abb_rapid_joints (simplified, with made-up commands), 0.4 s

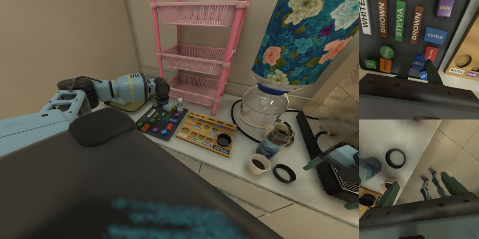R joints 89 43 -77 102 86 -98 92, 449 -215 162, 0 0 -100, -56 -83 0, 100. L joints 82 69 -86 95 84 -82 40, 424 449 65, -1 1 -100, 24 -97 -1, 35. Torso joints 520. Base. Head 39 43. Camera 72 52 549, 57 45 -68, 62 -78 0
T_ROB_R: MoveAbsJ [88.6,43.2,-77.5,102.1,85.7,-98.0,92.1], v10, fine, tool0;
T_ROB_R: g_MoveTo 100.0;
T_ROB_L: MoveAbsJ [82.0,69.5,-85.8,95.3,83.8,-81.8,39.9], v10, fine, tool0;
T_ROB_L: g_MoveTo 34.5;
Set_torso [519.5];
Set_base [0.0,0.0,0.0];
Set_head [38.5,43.1];

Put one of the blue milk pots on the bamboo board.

T_ROB_R: MoveAbsJ [88.9,43.3,-77.3,102.3,85.7,-98.1,92.2], v10, fine, tool0;
T_ROB_L: MoveAbsJ [85.0,54.1,-86.5,89.8,82.9,-84.6,49.0], v300, fine, tool0;
T_ROB_L: g_MoveTo 32.5;
Set_torso [518.5];
